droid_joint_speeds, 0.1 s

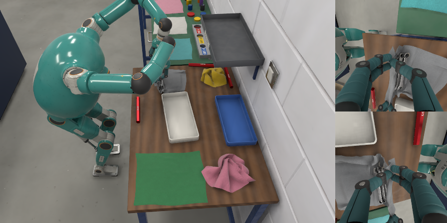R joints 123 54 -76 95 117 -100 -113, 457 -87 87, -27 -2 -96, -96 -5 27, 0, tips 0 -6 143, 12 7 145, -12 6 145. L joints 141 56 -102 97 -50 85 63, 452 91 89, -27 -1 -96, 96 4 -27, 0, tips 0 6 144, 12 -6 145, -12 -6 145. Torso joints 366. Base. Camera 460 -1210 1045, 3 68 -74, 100 -6 -1

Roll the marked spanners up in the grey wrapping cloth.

[0.00, -0.01, 0.02, -0.13, 0.06, -0.06, -0.05, 1.00, 0.000, 0.000, 0.000, 0.000, 0.000, 0.000, 0.000, 0.000, 0.000, 0.02, -0.01, 0.02, -0.07, 0.02, 0.06, -0.03, 1.00, 0.000, 0.000, 0.000, 0.000, 0.000, 0.000, 0.000, 0.000, 0.000, 0.000, 0.000, 0.000, 0.00]
